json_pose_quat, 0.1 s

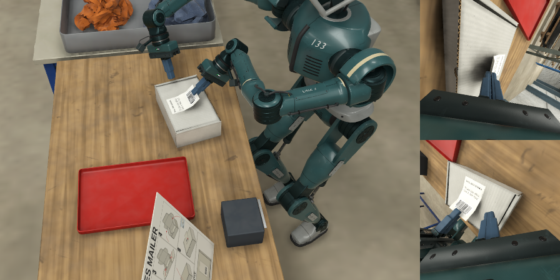R 482 -271 929, -3 50 -87, 47 -76 -45, 0. L 434 -163 920, 71 -8 -70, 70 -8 71, 0. Base. Camera 947 946 2112, -29 -57 -77, -89 45 0
{"right": {"position": [0.482, -0.271, 0.929], "rotation": [0.253, -0.937, -0.237, -0.050], "gripper": 0.000}, "left": {"position": [0.434, -0.163, 0.920], "rotation": [0.289, 0.688, 0.614, 0.256], "gripper": 0.000}, "base": [0.000, 0.000, 0.000]}

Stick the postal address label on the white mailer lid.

{"right": {"position": [0.496, -0.252, 0.924], "rotation": [0.300, -0.919, -0.249, -0.058]}, "left": {"position": [0.428, -0.162, 0.902], "rotation": [0.287, 0.689, 0.615, 0.255]}}
